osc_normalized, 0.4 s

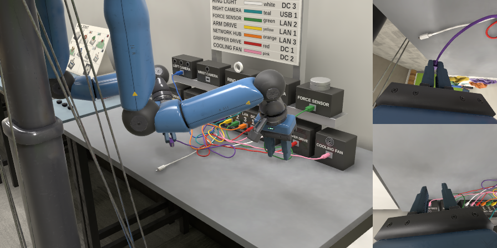R 381 -405 137, 33 10 -94, -29 96 0, 34. L 284 -50 101, -30 -60 -74, 90 -44 0, 11. Base. Camera -463 -1058 654, 58 72 -38, 76 -64 -5

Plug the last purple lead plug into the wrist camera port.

[0.000, 0.000, 0.000, 0.000, 0.000, 0.000, 0.28, 0.272, 0.261, 0.179, -0.009, -0.138, 0.827, 1.00, 0.000, 0.000, 0.000]
